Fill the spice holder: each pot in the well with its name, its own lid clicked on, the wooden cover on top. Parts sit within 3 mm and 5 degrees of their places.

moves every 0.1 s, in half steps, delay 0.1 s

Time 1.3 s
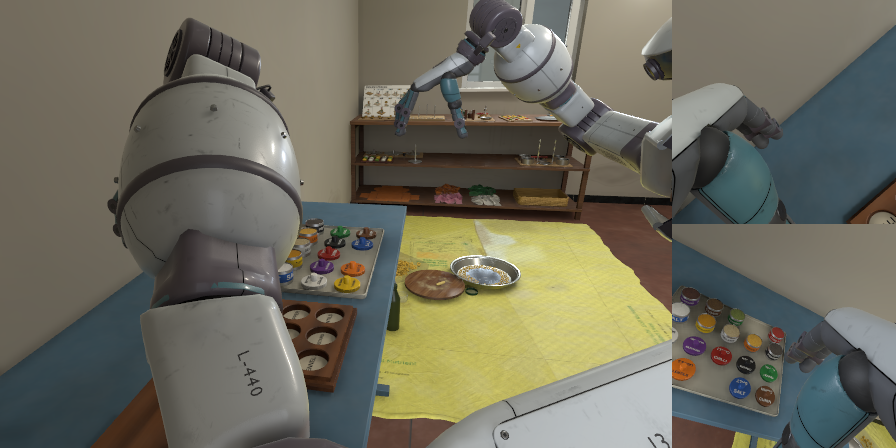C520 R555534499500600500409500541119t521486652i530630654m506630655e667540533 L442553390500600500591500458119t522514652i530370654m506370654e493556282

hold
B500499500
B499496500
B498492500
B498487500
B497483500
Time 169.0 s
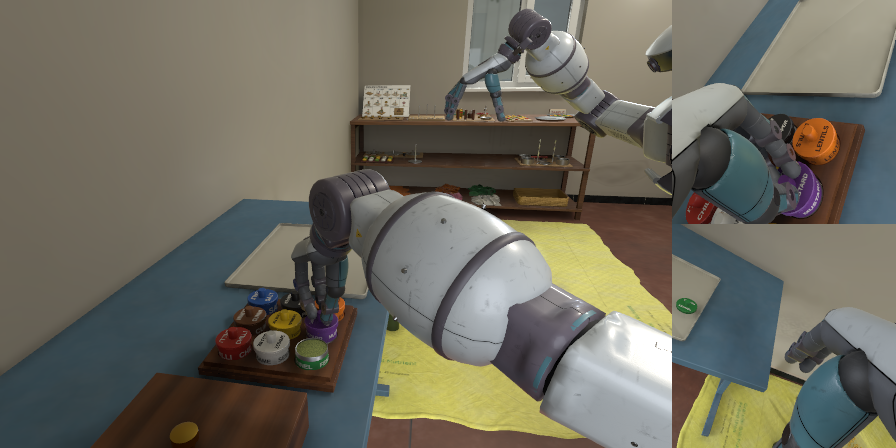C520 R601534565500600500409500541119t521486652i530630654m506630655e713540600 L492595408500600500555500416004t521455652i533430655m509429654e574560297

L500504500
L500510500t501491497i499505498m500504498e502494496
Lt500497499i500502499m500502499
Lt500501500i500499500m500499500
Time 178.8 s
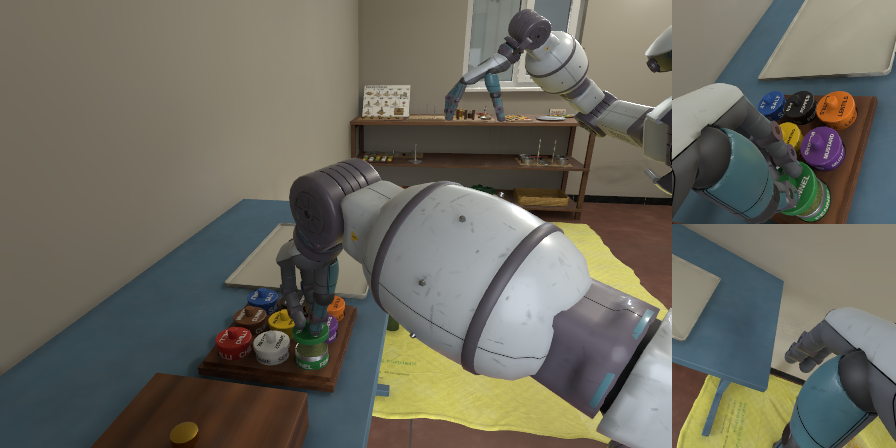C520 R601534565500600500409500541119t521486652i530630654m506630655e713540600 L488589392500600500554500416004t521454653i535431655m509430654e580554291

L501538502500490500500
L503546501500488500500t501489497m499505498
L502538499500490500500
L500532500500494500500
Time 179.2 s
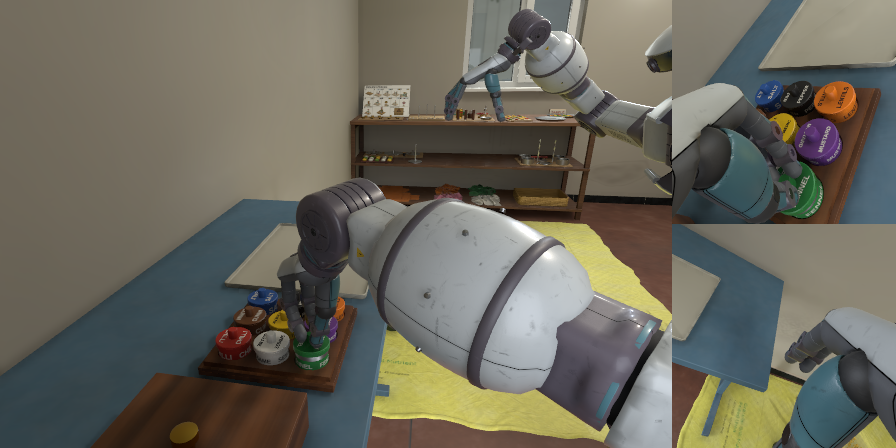C520 R601534565500600500409500541119t521486652i530630654m506630655e713540600 L489595392500600500559500419003t521454653i535431655m509430654e581555290

L500530500t502489497
L500540500t502487496i498507497
L499546498t503485495i498508497
L498548501m500506497
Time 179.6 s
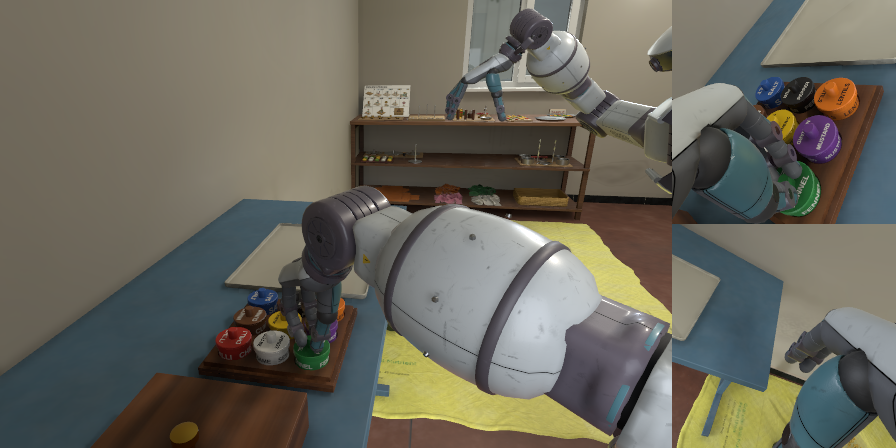C520 R602534565500600500409500541119t521486652i530630654m506630655e713540600 L489596392499600501561501421003t520454653i534431655m508430654e582555289

L498544501
L498526501
L497506499e502490496
L500494500e502488496
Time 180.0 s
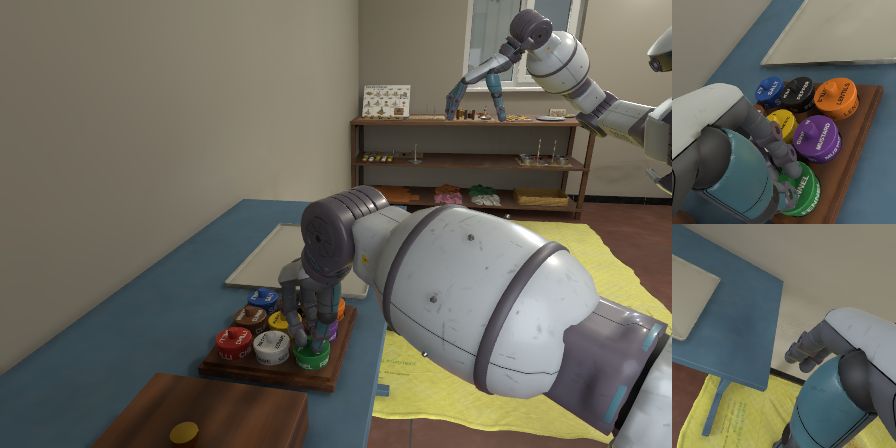C520 R602534565500600500409500541119t521486652i530630654m506630655e713540600 L489596392500600500561500420003t520454653i534431655m509430654e581555290

L500486500e498494501
L500486500t502487496i498507497m500505498
L500490500t502490497i498506498m500504499
hold
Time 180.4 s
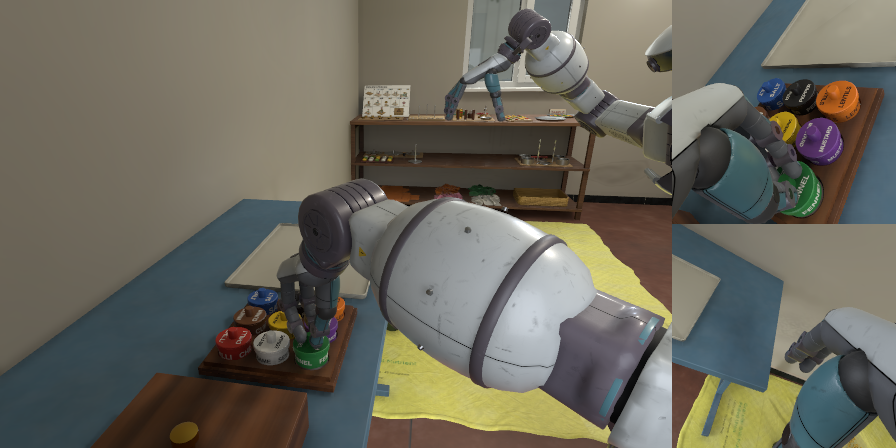C520 R601534565500600500409500541119t521486652i530630654m506630655e713540600 L488595392500600500560500420003t520454653i534431655m509430654e581554290

hold
L500500500m500504498
hold
hold
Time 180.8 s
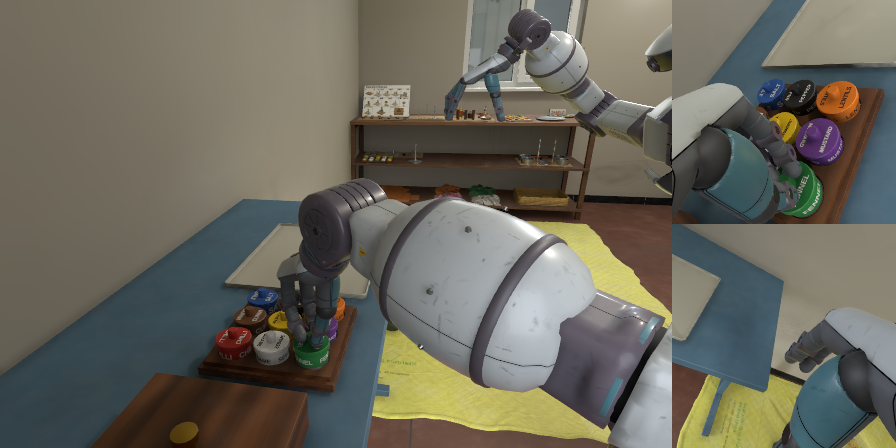C520 R601534565500600500409500541119t521486652i530630654m506630655e713540600 L488594392500600500560500420003t521454653i534430655m509430654e581554289

L500506500
L500512500t501492498i499505499m500503499
L500512500t500497499i500502499m500501499
Lt500501500i500499500m500499500
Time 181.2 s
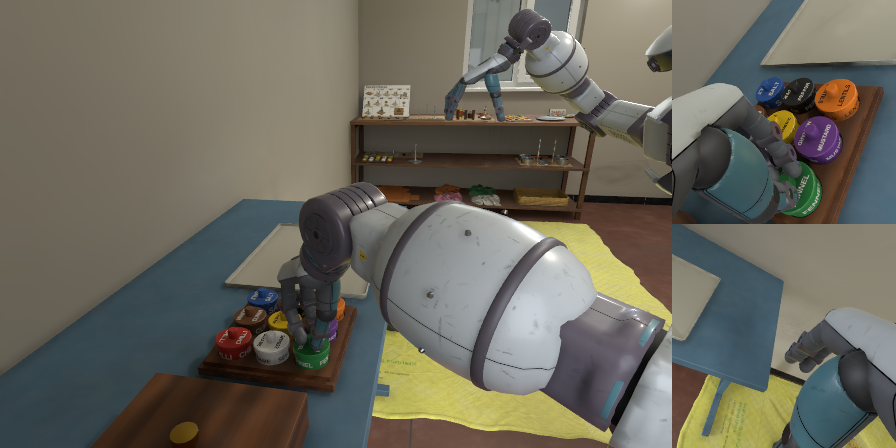C520 R601534565500600500409500541119t521486652i530630654m506630655e713540600 L488596392500600500560500420004t521454653i534430655m509430654e581554289

hold
Lt500501500i499499500m500499500
Lt500501500i500499500m500499500
Lt500503500i500497500m500496500
Lt501505500i500493499m500494500
Li499494499m500493500
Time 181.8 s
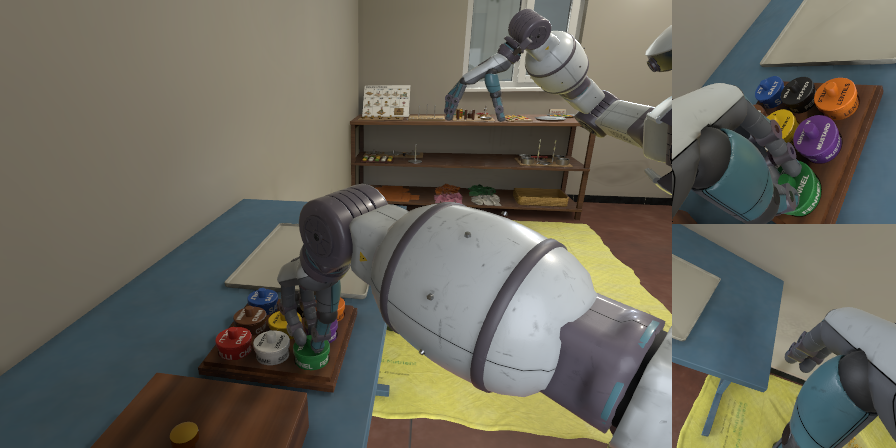C520 R601534565500600500409500541119t521486652i530630654m506630655e713540600 L488596392500600500560500420008t520456653i535428655m509428654e581554289

Lt501502500i499497499m500497500
L500496500t500501500
L500482500t500501500i500499500
L498466497t500503500m500499500
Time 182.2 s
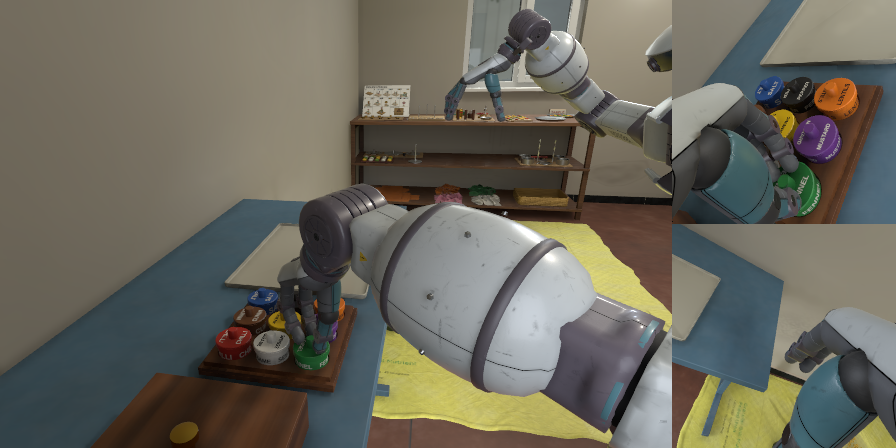C520 R601534565500600500409500541119t521486652i530630654m506630655e713540600 L488596392500600500560500420017t521460653i534423654m509422654e581554289

L488446486t500506500i500495500m500496500
L476438468500502500500t500509500i500492500m500492500
L461446444500504500500t500508500i500492500m500492500
L449464426
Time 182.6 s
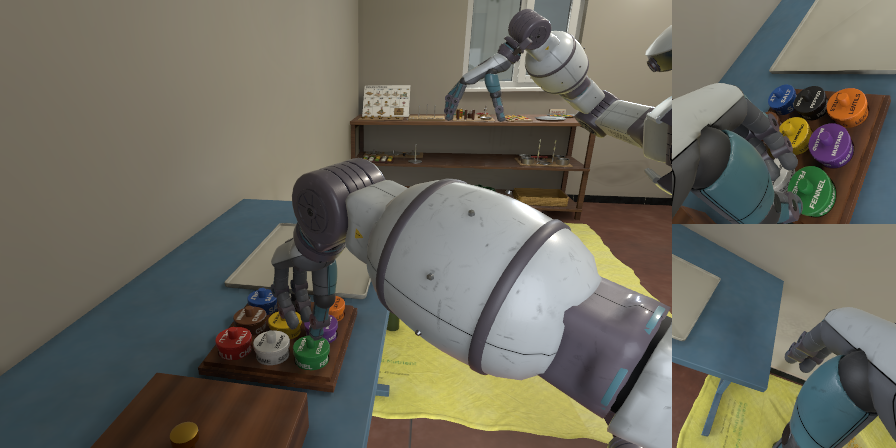C520 R601534565500600500409500541119t521486652i530630654m506630655e713540600 L486586389500600500560500420027t521466653i534418654m509418654e581553290

L441482414500502500500
L439494411500504500500
L439500411e490496507
L438500412498504501500
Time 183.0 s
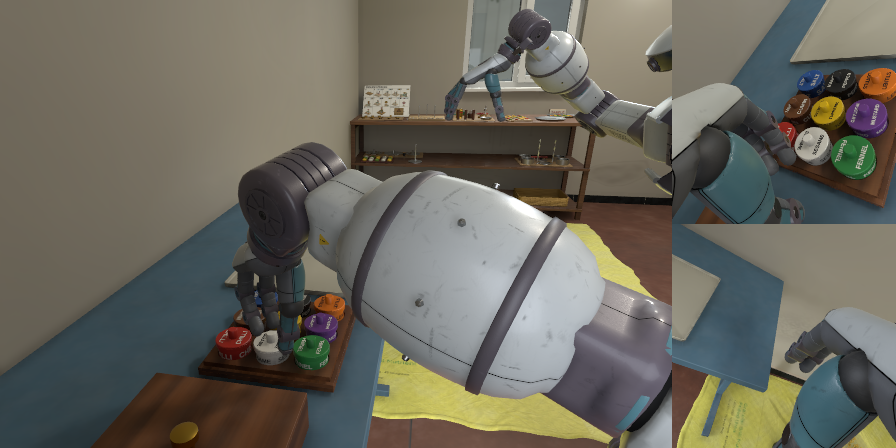C520 R601534565500600500409500541119t521486652i530630654m506630655e713540600 L475581372500600501558500418037t521471653i534413654m509413654e580552290

L438500412
L440502412498502501500
L445506419498502501500
L451510429498504501500
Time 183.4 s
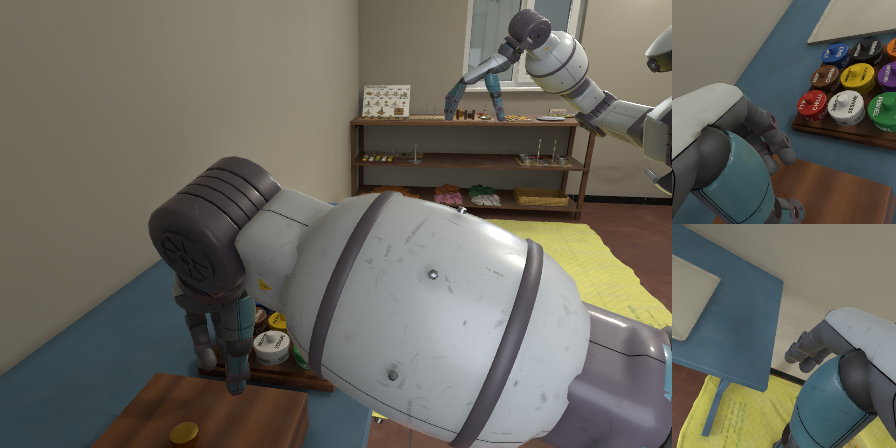C520 R601534565500600500409500541119t521486652i530630654m506630655e713540600 L463582354500600501556501417037t521471653i534413654m509413654e577553293

L464514449
L476516468
L487510484
hold
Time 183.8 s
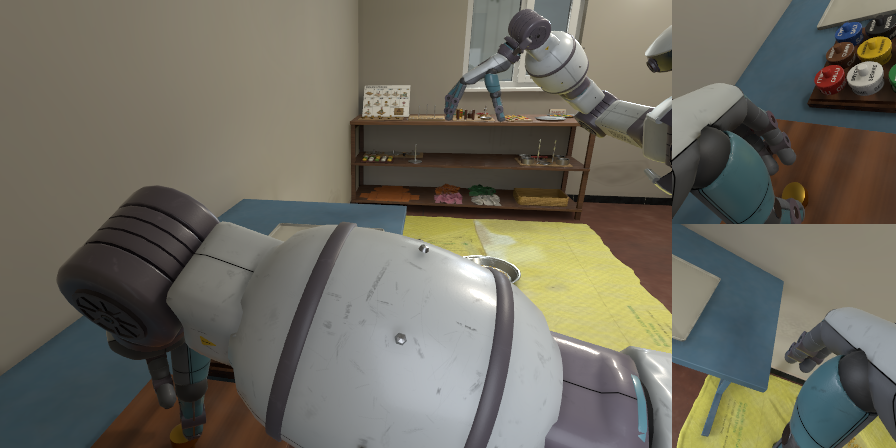C520 R601534565500600500409500541119t521486652i530630654m506630655e713540600 L456584343500600501554501416037t521471653i534413654m509413654e573555296

hold
hold
L502514499
L502528499
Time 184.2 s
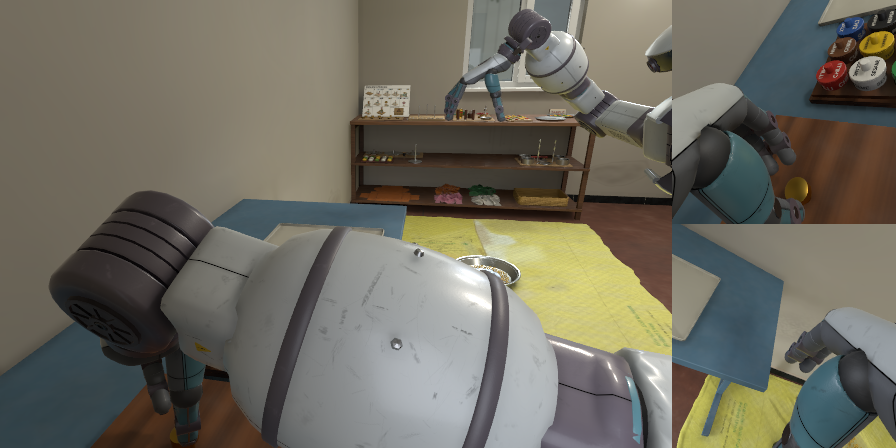C520 R601534565500600500409500541119t521486652i530630654m506630655e713540600 L455584342500600500554500416037t521471653i534413654m509413654e573555297

L502536499
L500530500
L500518500
L501506502
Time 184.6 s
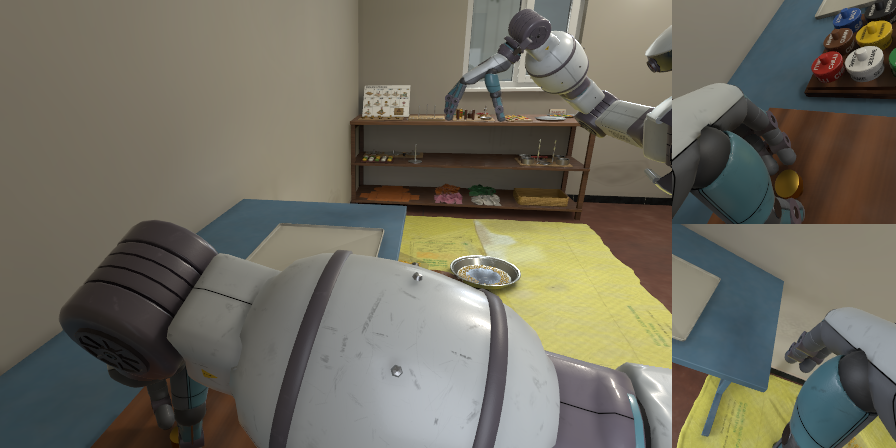C520 R601534565500600500409500541119t521486652i530630654m506630655e713540600 L455590342500600500554500416037t521471653i534413654m509413654e574557296

hold
Lt500496500m500501500
Lt500493500i500504500m500505500
Lt500490500i500508500m500508500
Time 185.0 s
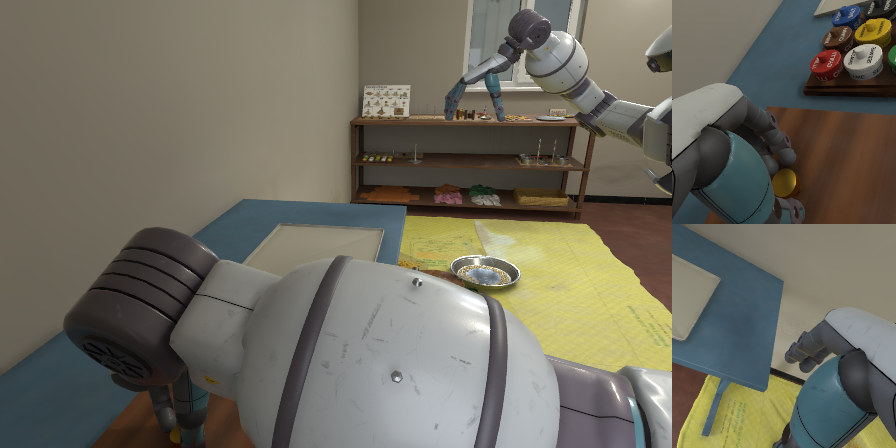C520 R601534565500600500409500541119t521486652i530630654m506630655e713540600 L455591342500600500554500416037t521470653i534413654m509413654e574557296

Lt500489500i500510500m500510500
Lt500496500i500511500m500511500
Lt501491497i499501499m500502498
Lt503476491i498507497m499509495
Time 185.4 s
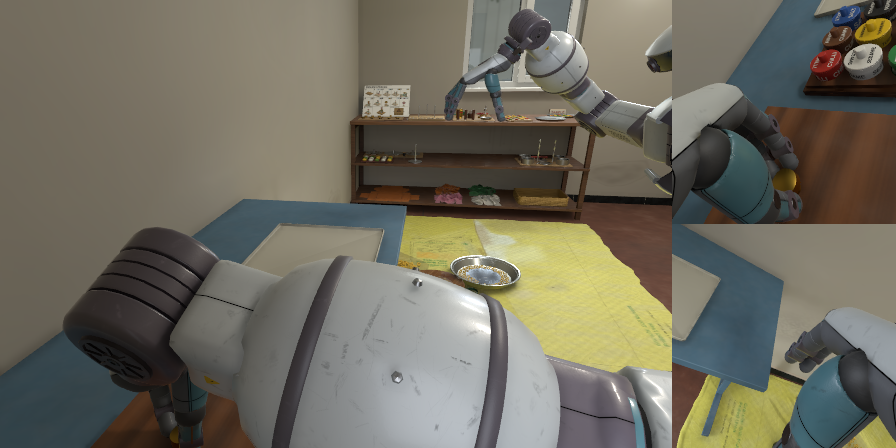C520 R601534565500600500409500541119t521486652i530630654m506630655e713540600 L455591342500600500554500416021t521463654i534421655m509421655e574557296

Lt505461483i497512494m499513492
Li498516494m499516492
Lt505463484i498518494m499519492
L500498500
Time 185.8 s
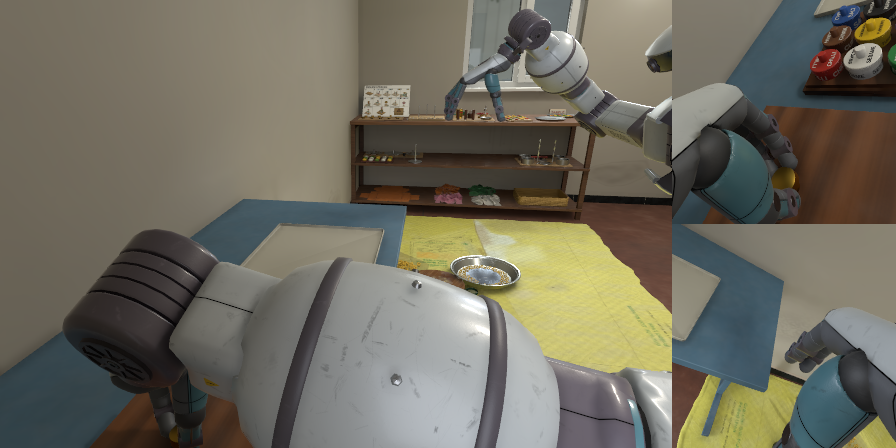C520 R601534565500600500409500541119t521486652i530630654m506630655e713540600 L455591342500600500554500416018t521459652i534421654m508420654e574557296

hold
Li497518494
hold
hold
hold
L501498502
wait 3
L500480500
L502458503e492484503
L506430517
